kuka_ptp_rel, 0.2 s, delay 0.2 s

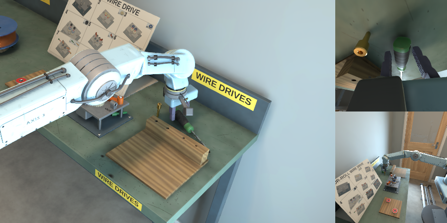R joints 7 76 12 34 -38 77 -96, 795 -61 20, 9 -5 -99, 96 -26 10, 43. Torso joints 520. Base. Camera -4 -545 707, 68 44 -59, 62 -78 14

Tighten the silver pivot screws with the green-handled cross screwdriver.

PTP_REL {A1 1.05, A2 0.26, A3 1.44, A4 0.57, A5 1.27, A6 -1.30, A7 -0.90}
